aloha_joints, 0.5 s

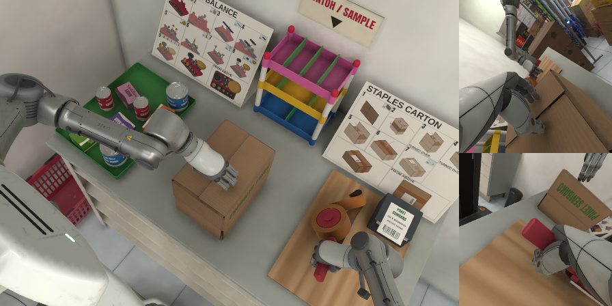R joints 30 58 -55 83 106 -55 -82, 517 -367 852, -2 -1 -100, 0 100 -1, 0, tips 23 65 114, 21 42 78, 5 37 76, -11 35 74. L joints 48 45 -73 120 48 -42 -13, 528 3 1032, 31 -11 -95, 8 99 -9, 49, tips 13 -18 134, 25 -83 135, 7 -84 135, -11 -84 131. Torso joints 927. Base. Camera 79 -226 2024, 46 21 -86, 50 -86 6
[0.840, 0.782, -1.270, 2.102, 0.839, -0.731, -0.220, 0.47, 0.013, -0.018, 0.134, 0.025, -0.083, 0.135, 0.007, -0.084, 0.135, -0.011, -0.084, 0.131, 0.530, 1.018, -0.968, 1.445, 1.849, -0.959, -1.439, 0.00, 0.023, 0.065, 0.114, 0.021, 0.042, 0.078, 0.005, 0.037, 0.076, -0.011, 0.035, 0.074, 0.927, 0.000, 0.000, 0.000]

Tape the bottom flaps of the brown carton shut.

[0.834, 0.778, -1.276, 2.086, 0.838, -0.723, -0.229, 0.53, 0.012, -0.013, 0.134, 0.026, -0.085, 0.136, 0.006, -0.084, 0.135, -0.011, -0.084, 0.131, 0.542, 1.142, -0.862, 1.624, 1.996, -0.936, -1.295, 0.00, 0.027, 0.081, 0.101, 0.023, 0.047, 0.060, 0.007, 0.046, 0.063, -0.008, 0.043, 0.055, 0.929, 0.000, 0.000, 0.000]
